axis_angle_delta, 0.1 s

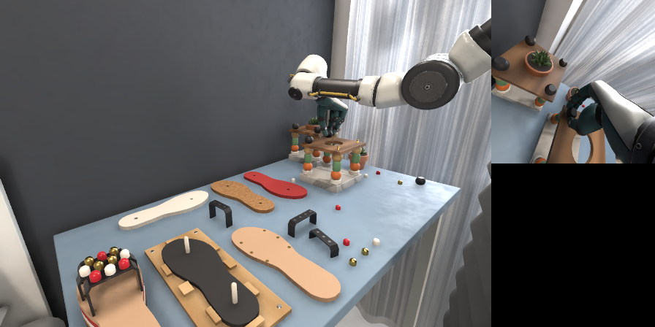R 501 -452 147, 0 0 -100, -40 -92 0, 16, tips 9 31 123, 24 59 125, 7 65 126, -10 42 56, -22 41 51. Base. Camera 234 409 346, 55 -77 -33, -82 -57 -4

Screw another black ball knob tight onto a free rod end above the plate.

position: -0.2 0.0 -0.1; rotation: 0.01 0.01 -1.00 11.3; gripper: 0.0; thumb: 1.2 2.9 -1.2; index: -0.3 -1.3 -0.5; middle: -0.1 -1.8 -0.8; ring: 0.0 0.0 0.0; little: 0.0 0.0 0.0
base: 0.0 0.0 0.0
